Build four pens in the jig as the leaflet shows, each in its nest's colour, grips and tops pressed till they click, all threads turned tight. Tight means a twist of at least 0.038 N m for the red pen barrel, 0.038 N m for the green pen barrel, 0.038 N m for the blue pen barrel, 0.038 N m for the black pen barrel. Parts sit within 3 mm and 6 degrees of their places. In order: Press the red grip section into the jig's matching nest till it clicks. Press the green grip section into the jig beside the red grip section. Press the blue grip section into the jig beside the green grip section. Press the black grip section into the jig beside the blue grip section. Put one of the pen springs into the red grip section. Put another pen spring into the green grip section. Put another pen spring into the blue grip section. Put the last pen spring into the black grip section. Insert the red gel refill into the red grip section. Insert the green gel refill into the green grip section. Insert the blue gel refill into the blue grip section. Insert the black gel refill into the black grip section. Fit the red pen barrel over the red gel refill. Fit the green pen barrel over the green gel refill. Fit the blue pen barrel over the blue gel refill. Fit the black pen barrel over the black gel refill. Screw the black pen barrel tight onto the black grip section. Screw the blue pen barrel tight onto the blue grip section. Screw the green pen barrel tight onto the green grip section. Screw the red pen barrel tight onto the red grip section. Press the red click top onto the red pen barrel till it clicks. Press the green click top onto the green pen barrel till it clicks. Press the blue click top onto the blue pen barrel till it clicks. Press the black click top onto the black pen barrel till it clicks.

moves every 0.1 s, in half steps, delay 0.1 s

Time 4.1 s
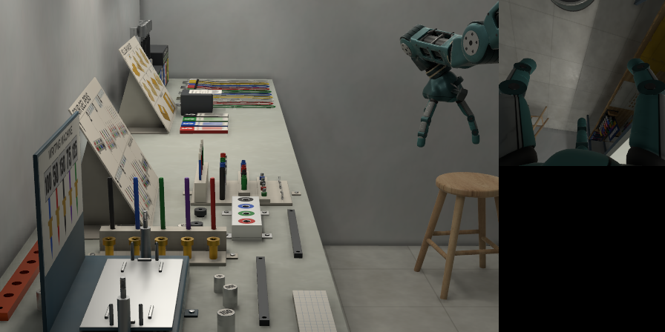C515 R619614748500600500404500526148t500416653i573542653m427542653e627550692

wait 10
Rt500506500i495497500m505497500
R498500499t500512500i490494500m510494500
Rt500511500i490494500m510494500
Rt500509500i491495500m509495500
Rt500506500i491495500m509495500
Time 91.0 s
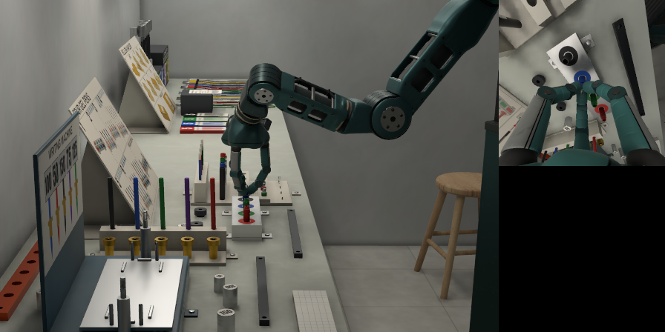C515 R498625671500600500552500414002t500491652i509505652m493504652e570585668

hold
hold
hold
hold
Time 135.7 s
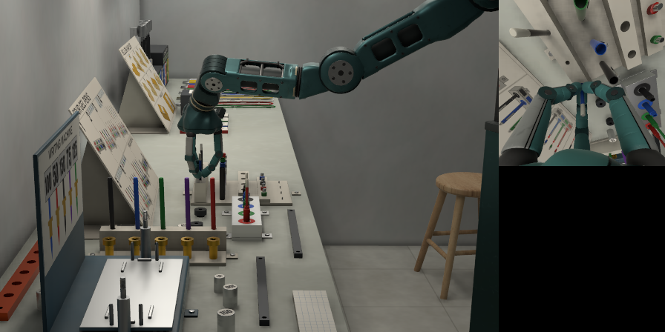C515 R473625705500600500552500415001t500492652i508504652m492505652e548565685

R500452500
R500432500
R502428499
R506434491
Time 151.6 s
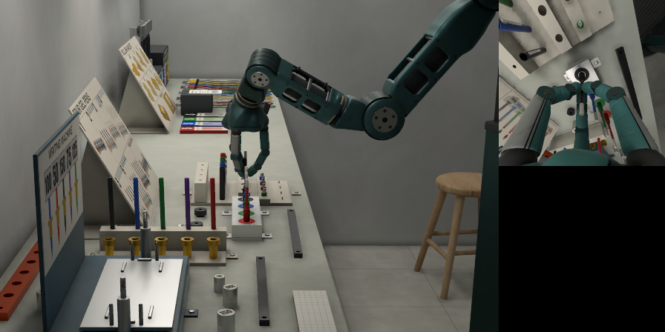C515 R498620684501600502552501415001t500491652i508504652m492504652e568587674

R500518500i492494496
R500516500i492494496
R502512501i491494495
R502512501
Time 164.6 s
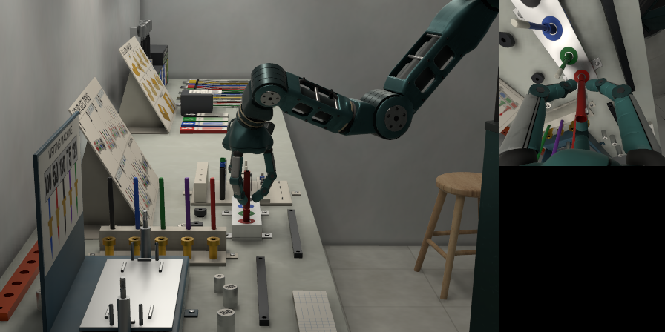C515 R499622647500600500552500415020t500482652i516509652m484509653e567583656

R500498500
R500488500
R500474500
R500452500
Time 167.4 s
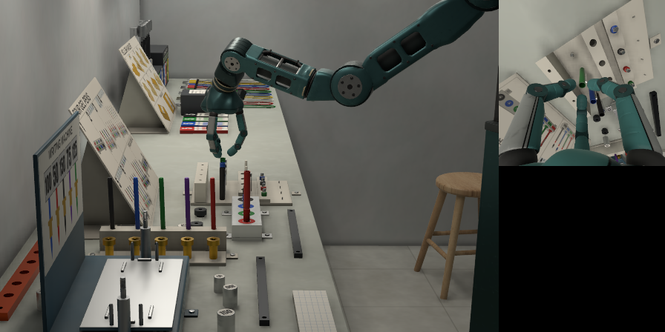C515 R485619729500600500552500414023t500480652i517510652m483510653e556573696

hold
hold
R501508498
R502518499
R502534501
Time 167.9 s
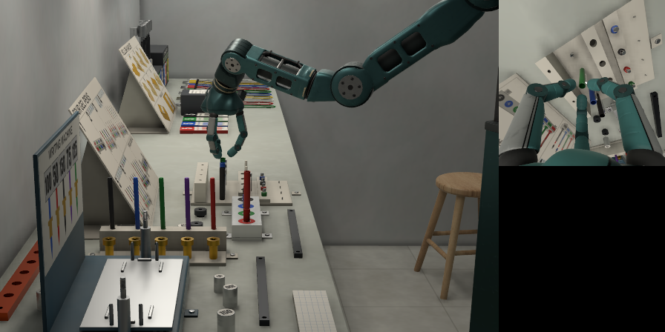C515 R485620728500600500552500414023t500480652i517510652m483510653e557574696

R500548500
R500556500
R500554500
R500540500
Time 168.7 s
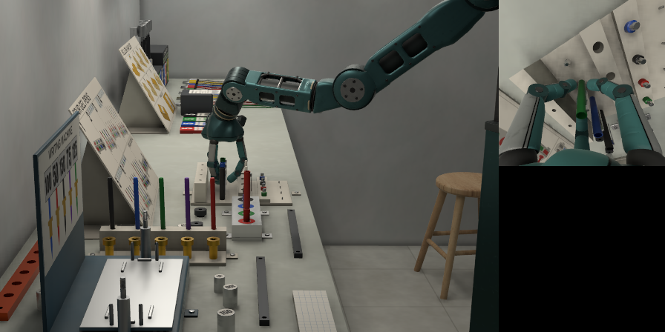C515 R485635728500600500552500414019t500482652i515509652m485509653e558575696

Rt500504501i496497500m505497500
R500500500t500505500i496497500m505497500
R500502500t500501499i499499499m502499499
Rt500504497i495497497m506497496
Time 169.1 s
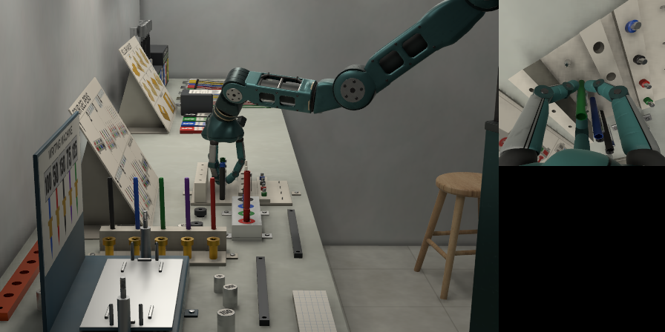C515 R485636729500600500552500414010t500486653i512507653m490506654e558575696

R500504500t500505497i494496496m507496495
hold
Rm506497497
hold
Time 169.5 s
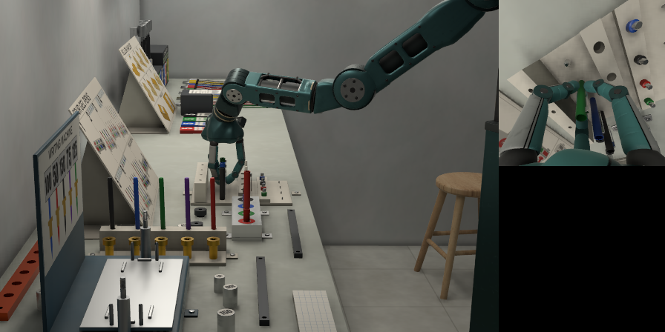C515 R485636728500600500552500414008t500486652i511506652m490506652e558575696

hold
R500492500
R500480500
R500458500
R502440501
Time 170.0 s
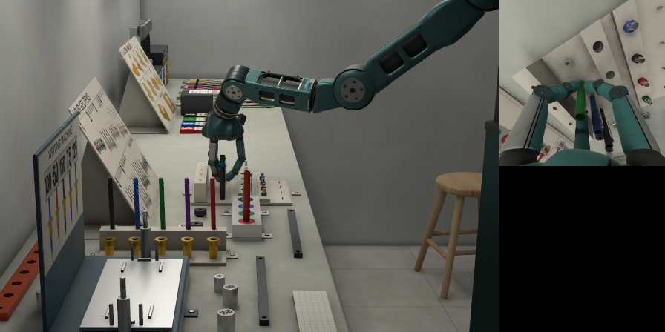C515 R485632728500600500552500414009t500486652i511506652m490506652e558575696

R501422496
R503416490
R506414470
R509418451
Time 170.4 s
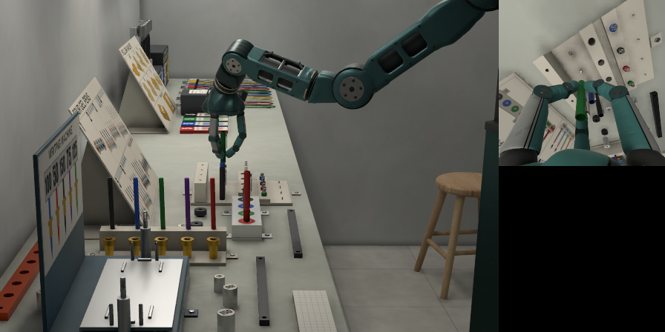C515 R486615726500600500551500414009t500486652i511506652m490506652e557575695

R513430427
R517448413
R520468402
R521484398
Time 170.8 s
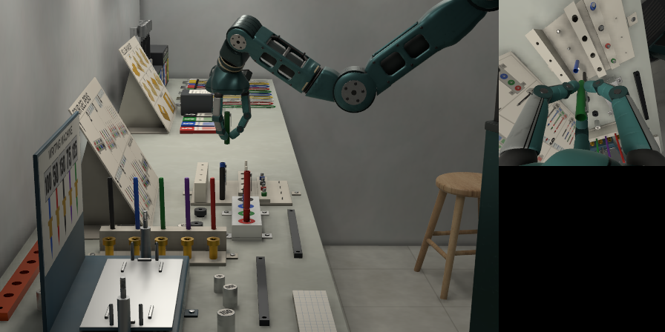C515 R489604709499600501552501414009t500486652i511506652m490506652e557576686

R521494396
R521498396
R521500396
R519500395
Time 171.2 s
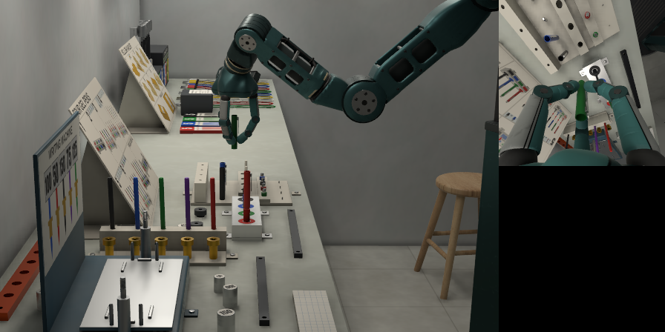C515 R493603687500600501552501414008t500486652i511506652m490506652e559579675

R519502395
R521502398
R520500408
R516502424
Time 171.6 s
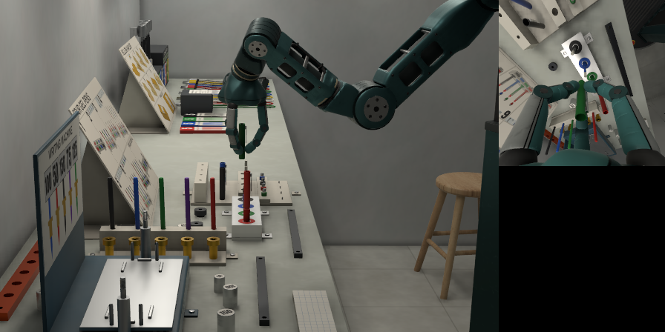C515 R497603669500600501552501414008t500486652i511506652m490506652e561580667

R509508449
R506512470
R503512488
hold
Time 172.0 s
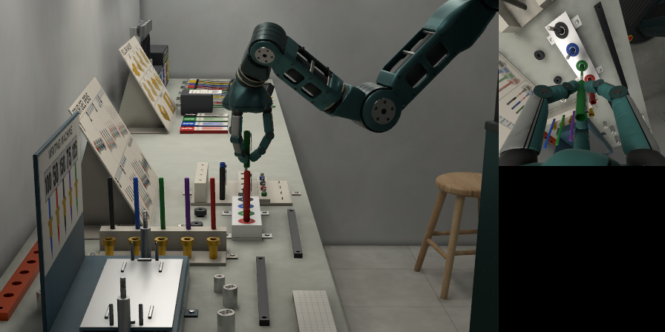C515 R499605659500600501551500414008t500486652i511506652m490506652e563580660

hold
R499500502
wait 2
R500504500
R499508502
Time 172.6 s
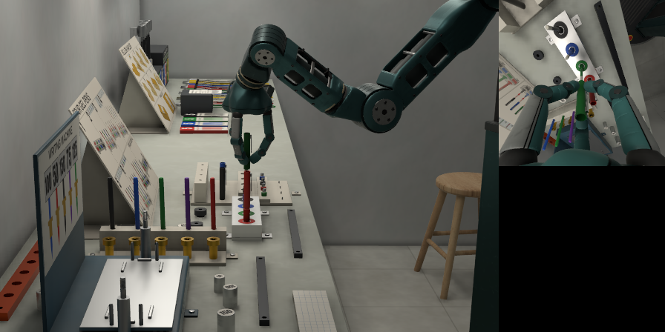C515 R499605659500600500552500414008t500486652i511506652m490506652e563580661

R500514500
R502520501
R502532501
R500542500
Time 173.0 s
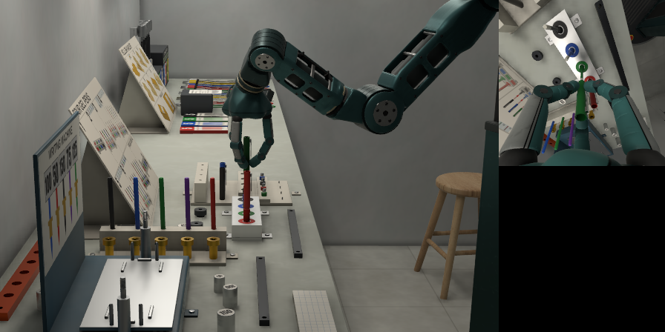C515 R499609659500600500552500414008t500486652i511506652m490506652e564582661

R500548500
R500546500i495496497m505496497
R502536501i495496497m505496497
R500524500i495496497m505496497
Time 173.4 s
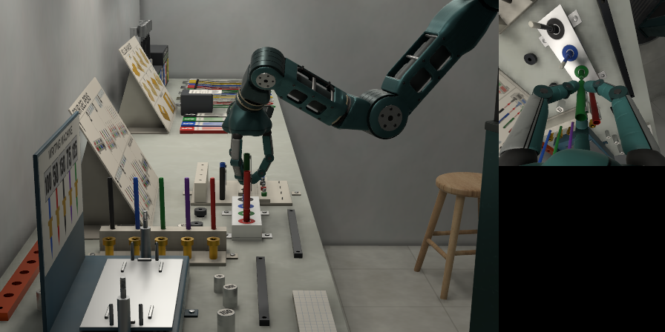C515 R499618659500600500552500414008t500486652i511506652m490506652e567584662

R500516500i496496497m505496497
R500512500i496496497m505496497
R500508500i496496497m505496497
R500506500i495496497m505496497
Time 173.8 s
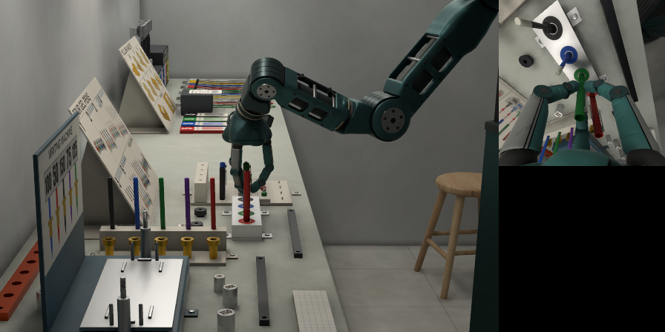C515 R499622659500600500552500414009t500486652i511506652m490506652e568585662

Ri496496498m505496497
Ri496496498m505496497
Ri496496498m505496497
Ri496496497m505496497
Rt500504498i497497498m504497498
Rt500501500i499499500m501499500
Rt500499500i501500500m499500500
Rt500499500i501501500m499501500
Rt500498500i502501500m498501500
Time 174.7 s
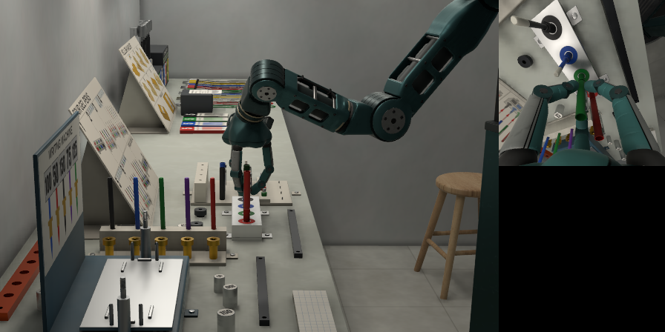C515 R499622659500600500552500414012t500485653i512507652m489506653e568585662

Rt500497500i502501500m498501500
Rt500495500i504502500m495503500
Rt500497500m495503500
Rt500498500
hold
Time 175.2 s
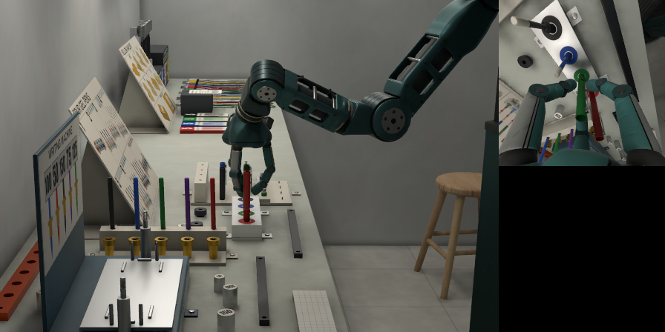C515 R499622659500600500552500414021t500481653i516509652m484509653e568585662

R500498500
R500490500
R500476500i501501501
R500452500
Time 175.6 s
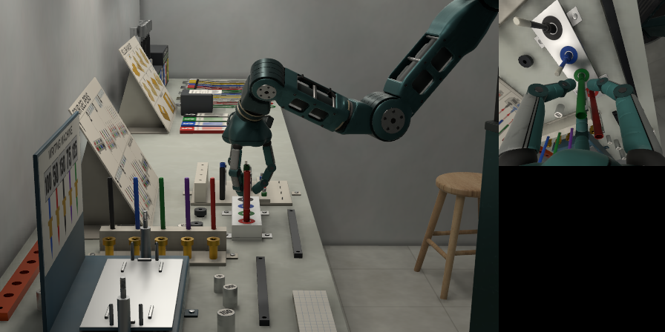C515 R499621659500600500552500414022t500480653i516509652m483510653e568585662

R500432500i501500500
R500428500
R501436504
R496456515
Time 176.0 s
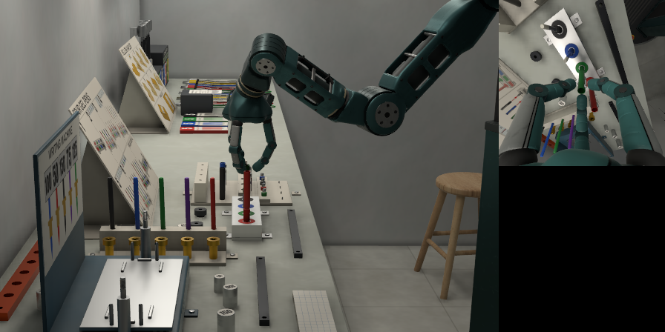C515 R499606659500600500552500414023t500480653i517510652m483510653e563581661

R492478531
R487492559
R480498584
R477500604
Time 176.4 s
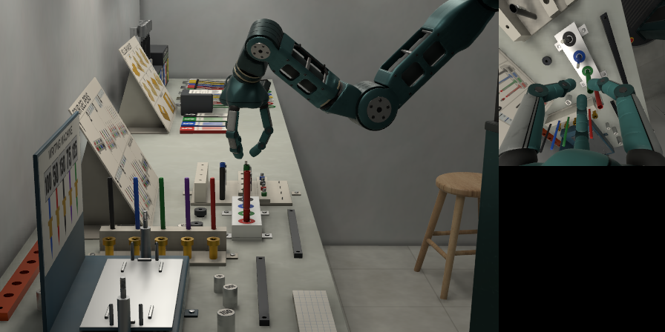C515 R497603668500600500552500414023t500480653i517510652m483510653e561580664

R475500611
R475502611
R473508611
R474522607
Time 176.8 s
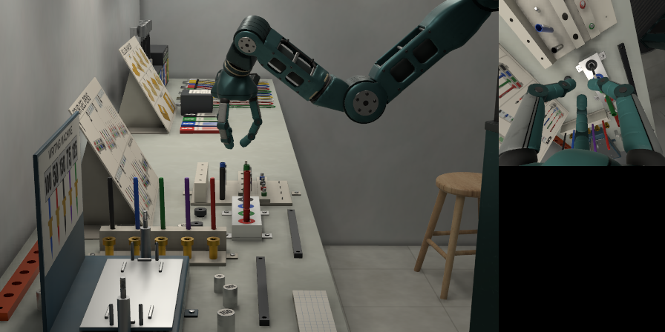C515 R491604693500600500552500414023t500480653i517510652m483510653e558578678

R475538603
R480554592
R481562580
R488552555
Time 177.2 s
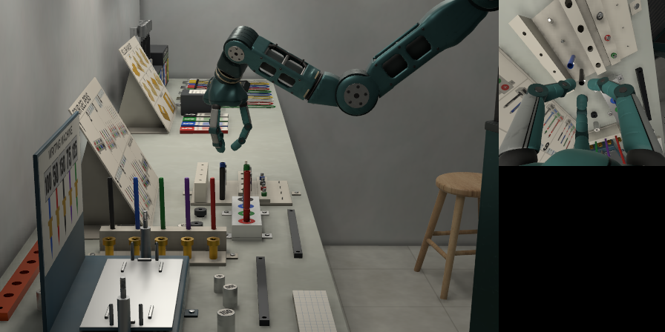C515 R486614713501600500552499414023t500480653i517510652m483510653e557576688

R491534533
R496518514
R499508504
hold
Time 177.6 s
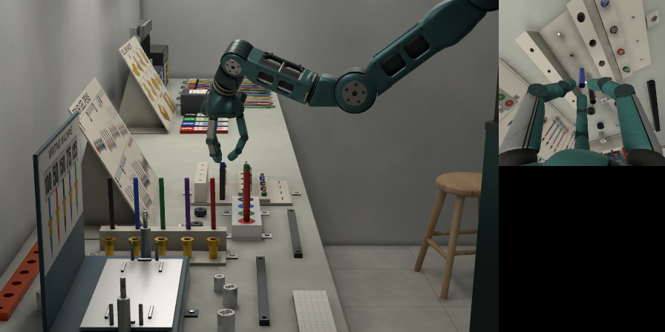C515 R485619717500600500552500414023t500480653i517510652m483510653e557576690

hold
R501508498
R501518498
R500536500
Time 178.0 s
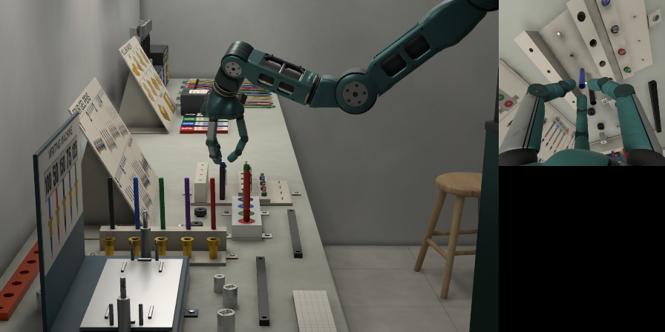C515 R485621717500600500552500414023t500480653i517510652m483510653e558577690

R500548500
R502556501
R502554501
R500542500
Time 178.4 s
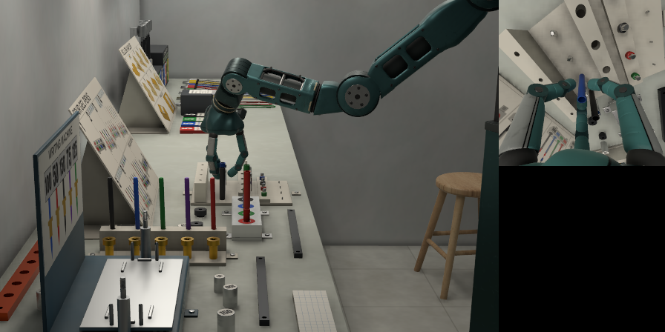C515 R485630717500600500552500414023t500480653i517510652m483510653e559578690

R500526500t500503500i498499500m503498500
R500514500t500505500i496498500m505497500
R500508500t500505500
Rt500505500i496498500m505497500
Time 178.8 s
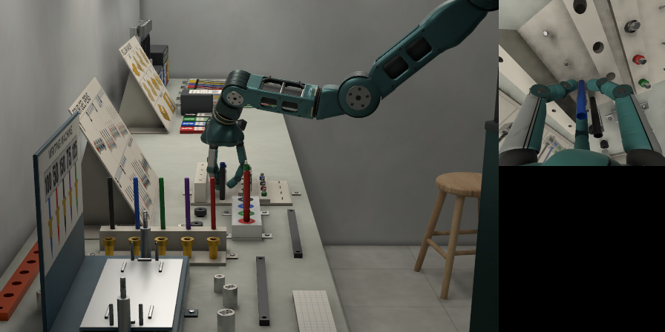C515 R485636717500600500552500414015t500485653i514508652m487508653e559578690

Rt500505500i496498500m505497500
R500500500t500505500i496498500m505497500
R500502500t500502499i498499499m503498498
Rt500505497i494497496m507496495
R500504500
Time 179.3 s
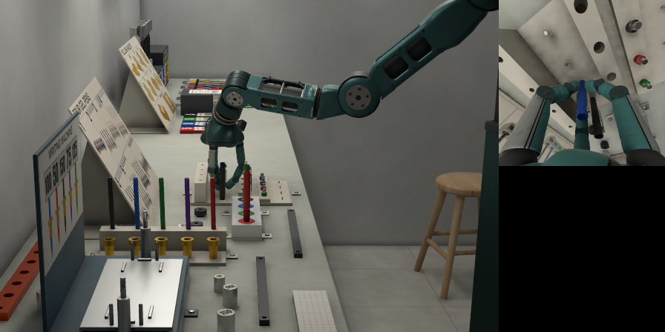C515 R485636717500600500552500414010t500488653i512507653m489506654e559578690

Ri495497497
Rt500504498
hold
hold
R500492500
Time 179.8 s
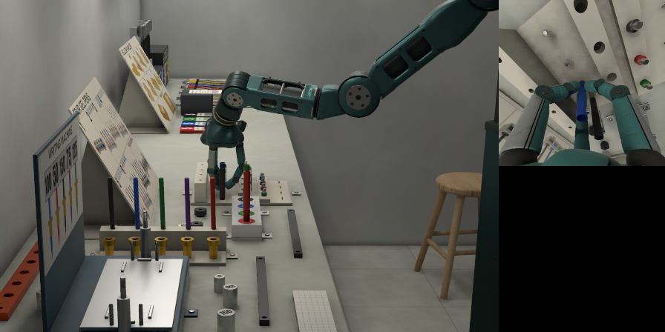C515 R485636717500600500552500414009t500488652i512507652m490506652e559578690

R500480500
R500460500
R500440500
R501424496
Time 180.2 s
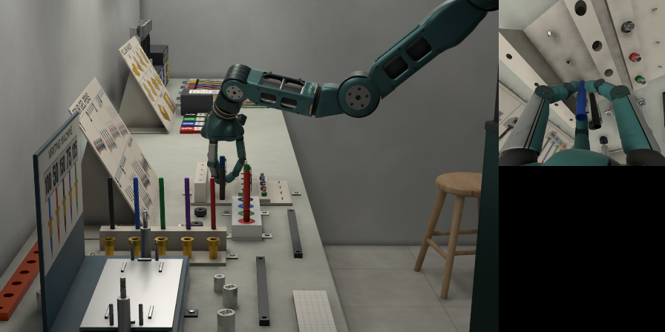C515 R485629717500600500552500414009t500488653i512507652m490506652e559578690

R503416490
R509414473
R514418454
R520432433
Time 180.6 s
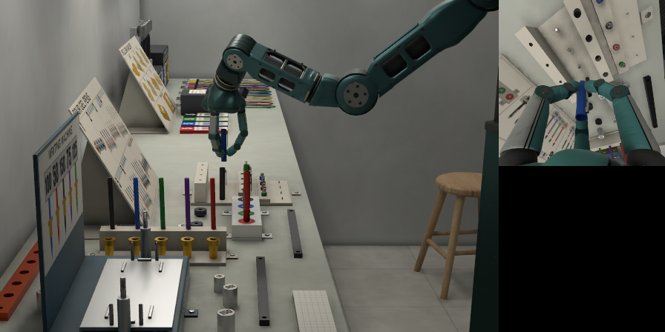C515 R486613713499600500552500414009t500488653i512507652m490506652e558577689

R524446417
R527466406
R528482402
R529494400
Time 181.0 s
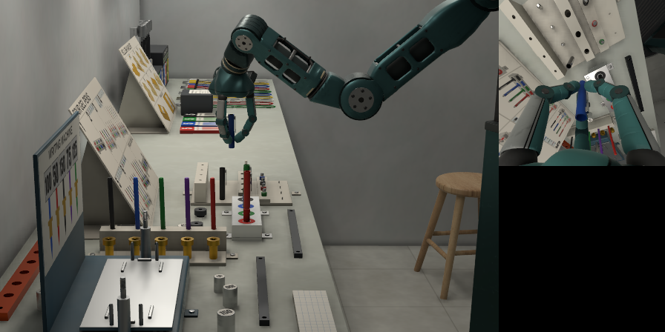C515 R492603693499600501552501414009t500488653i512507652m490506652e559579678

R528498402
R525502412
R521504427
R515508450m505497498
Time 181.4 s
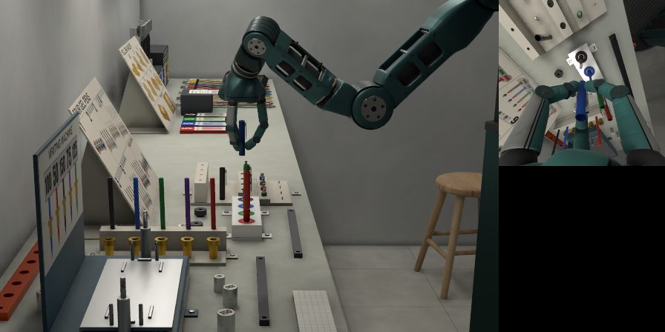C515 R497603675500600501552501414009t500488653i512507652m490506652e562581669

R509512473
R503512488
hold
R500502500
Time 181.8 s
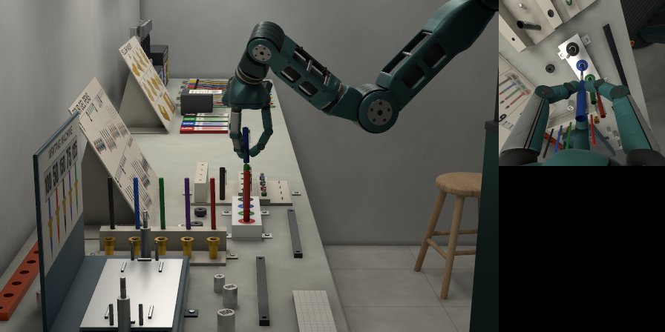C515 R498605671500600500552500414009t500488652i512507652m489506653e563582667

hold
hold
R499504504
R501508504
R501514502
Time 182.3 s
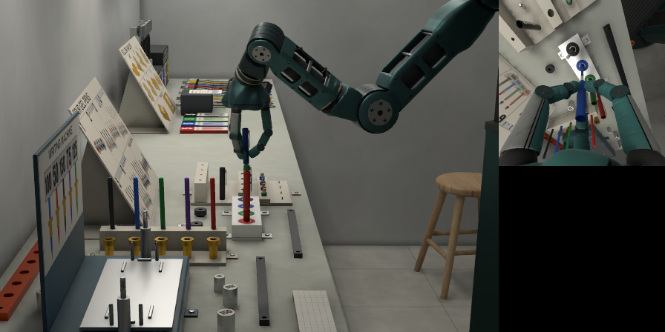C515 R498606672500600500552500414009t500488652i512507652m489506653e563582667

R502520501
R500532500i496497498m506496496
R500542500
R500548500
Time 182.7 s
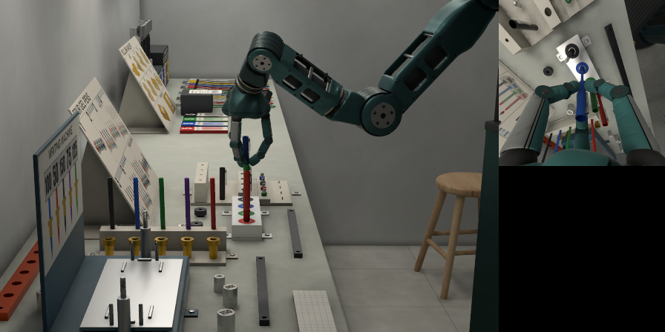C515 R498612672500600500552500414009t500488653i512507652m490506652e565584668

R500546500
R500536500
R500526500
R500516500
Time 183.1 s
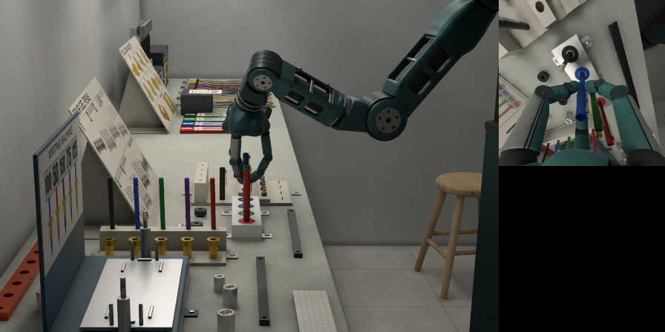C515 R498620672500600500552500414009t500488653i512507652m490506652e568586668

R502512501
R500508500
R500506500
hold
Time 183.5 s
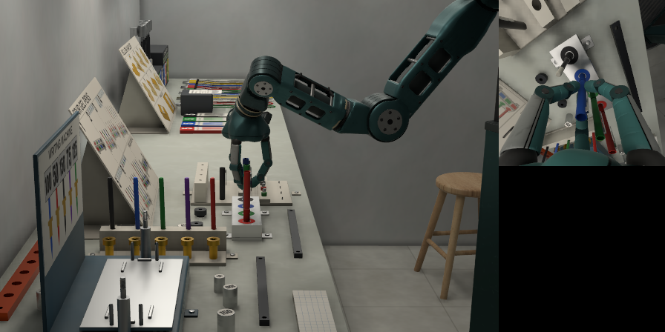C515 R498622672500600500552500414009t500488652i512507652m490506652e568587668

hold
Rt500504498i497498498m504497498
Rt500501499i499499499m501499499
Rt500499500i501500500m499500500
Rt500498500m499501500
Rt500498500i502501500m498501500
Rt500497500i502501500m498501500
Rt500495500i505503500m495503500
Ri504502500
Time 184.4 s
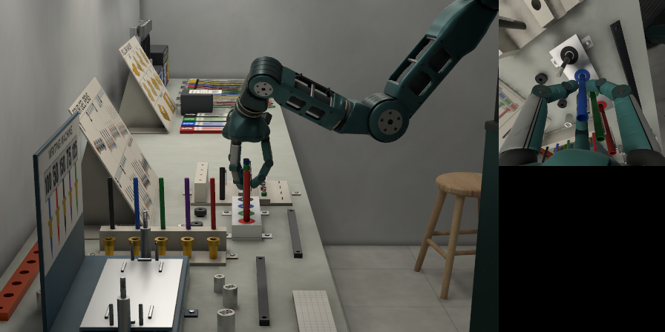C515 R498622672500600500552500414015t500484652i514508652m487507652e569587668

Rt500497500i502501500
hold
R500498500
R500488500
R500474500
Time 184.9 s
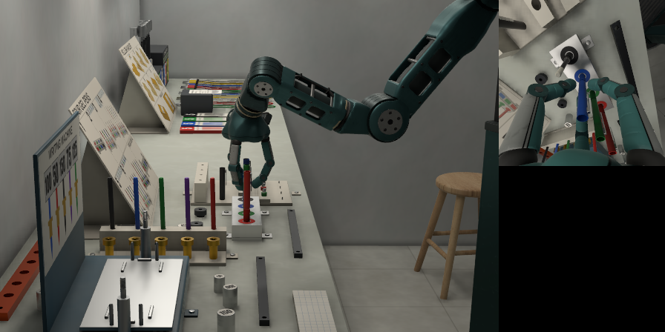C515 R498622672500600500552500414023t500480652i517510652m483510653e568587668

R500452500
R500434500
R499428502
R499436504
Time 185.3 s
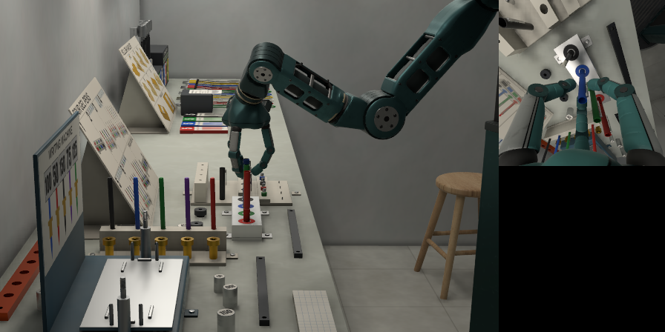C515 R498611672500600500552500414023t500480652i517510652m483510653e565583668

R496458515
R488478530
R476494558
R468506583
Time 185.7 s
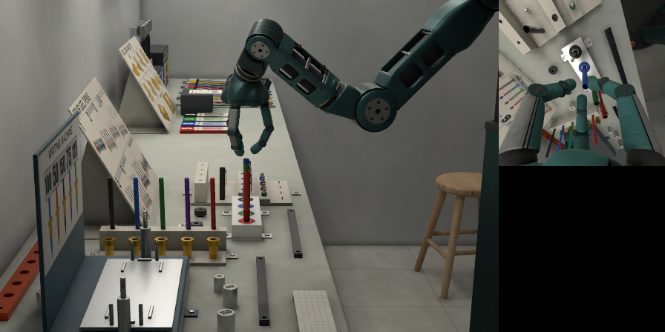C515 R497603676500600500552500414023t500480652i517510652m483510653e561580670

R464522596
R462538597
R466554590
R469562577
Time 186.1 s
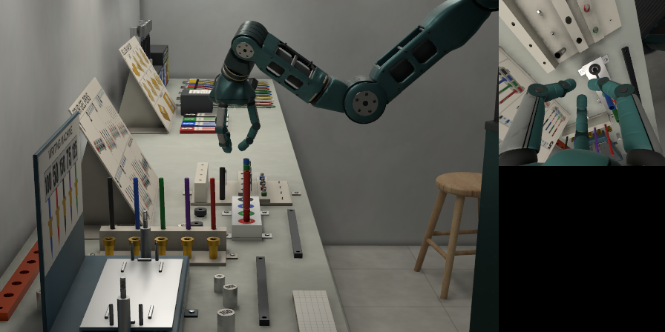C515 R490608693501600500552500414023t500480652i517510652m483510653e558578678

R480552553
R487536532
R494518513
R499508504
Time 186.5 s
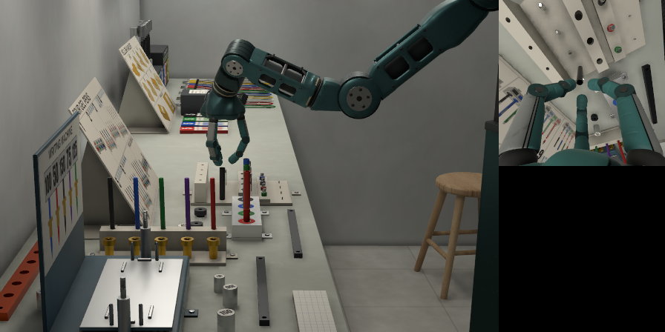C515 R486618705501600500552500414023t500480652i517510652m483510653e558578684

hold
hold
hold
R500508500
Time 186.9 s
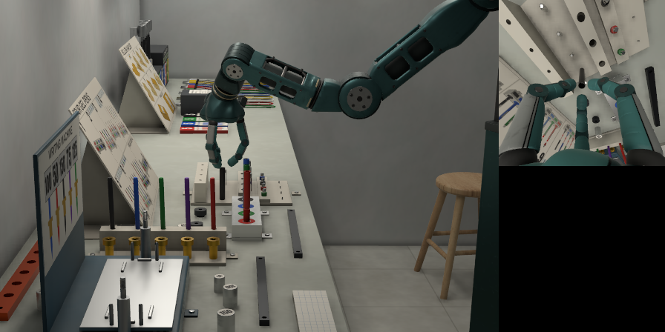C515 R485619706500600500552500414023t500480652i517510652m483510653e558578684

R500518500
R501536498
R500548500
R500556500
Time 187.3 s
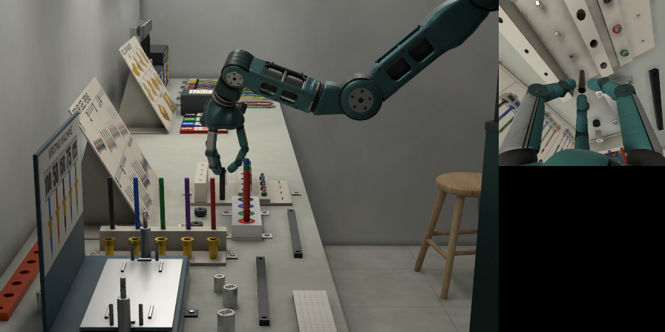C515 R485626705500600500552500414023t500480652i517510652m483510653e559579684

R500554500
R500542500
R500526500t500503500i499499501m503499500
R500514500t500505500i497498501m504497500
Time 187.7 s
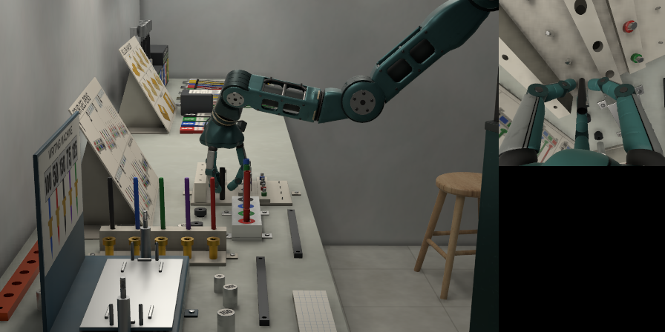C515 R485635706500600500552500414022t500481652i517510652m484510653e560580684

R502508501t500505500i496498500
Rt500505500i495497500m505497500
R500500500t500505500i495497500m505497500
Rt500505500i495497500m505497500
